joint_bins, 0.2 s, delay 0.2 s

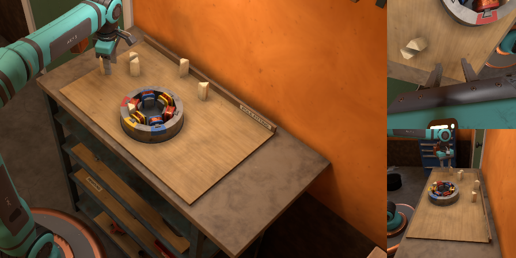R joints -35 -7 106 0 81 -106, 491 298 119, 1 0 -100, -63 -78 0, 46. Camera 119 -855 1197, 34 56 -76, 88 -47 5

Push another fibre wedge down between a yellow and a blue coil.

124 131 126 127 127 132 106
